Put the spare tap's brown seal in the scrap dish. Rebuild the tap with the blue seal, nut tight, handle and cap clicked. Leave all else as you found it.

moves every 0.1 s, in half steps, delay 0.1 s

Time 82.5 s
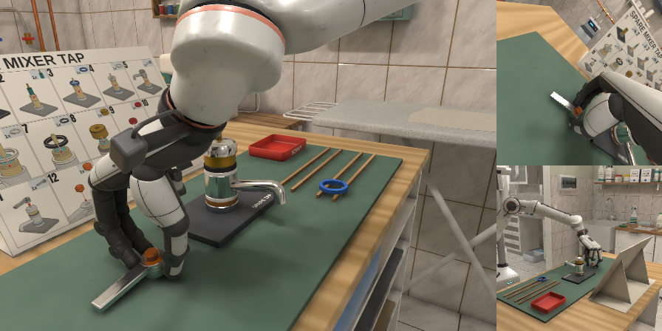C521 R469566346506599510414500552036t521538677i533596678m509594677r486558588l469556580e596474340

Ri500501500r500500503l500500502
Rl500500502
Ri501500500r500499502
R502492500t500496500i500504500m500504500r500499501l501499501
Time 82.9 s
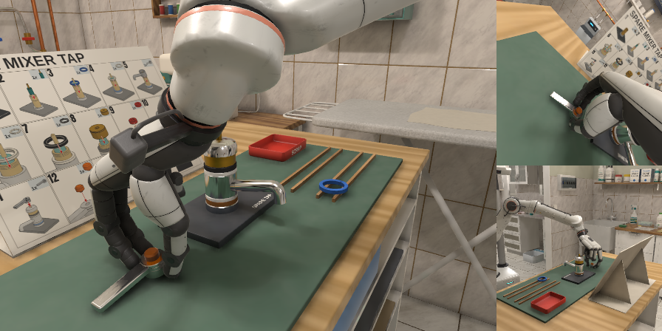C521 R469566346506599510414500552035t521539677i533596678m509594678r486558593l469557583e596474341

R502476500t500490500i500511500m500510500l501499501
R502456502t500486500i500513500m500514500l501499501
R502432504i500509500
R504418506500504500500
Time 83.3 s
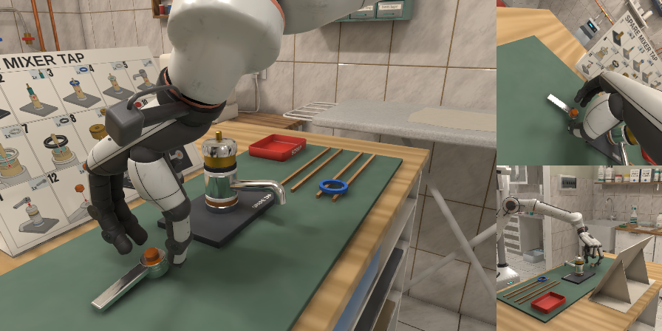C521 R469559346506599510414500552058t521528677i534608678m509606678r486557594l470556584e597473341

R509422514500518502500
R513434523500534502500
R515448529498548502500
R516458531498556504500
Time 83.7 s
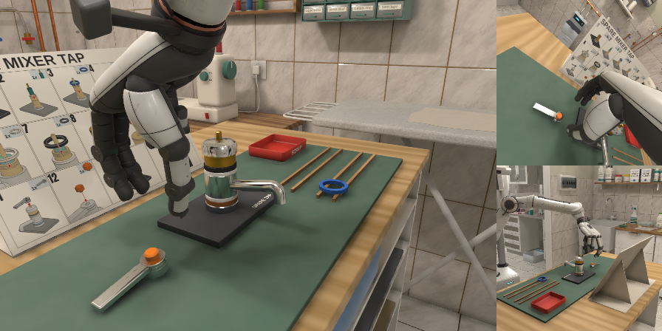C521 R471543350506599508425499566063t521524677i533609678m509609678r486557594l470555584e598472341

R518462535500560504500
R520462537500560502500
R520464537500558502500
R520466539500558502500
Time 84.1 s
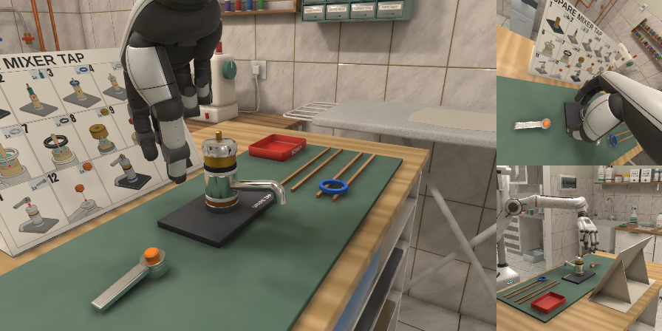C521 R475535357504600503462499592063t521524677i533609678m509609678r486557594l470555584e593476340

R520470539498558500500
R524476545498558500500
R531482558500554502500
R537488570502548502500
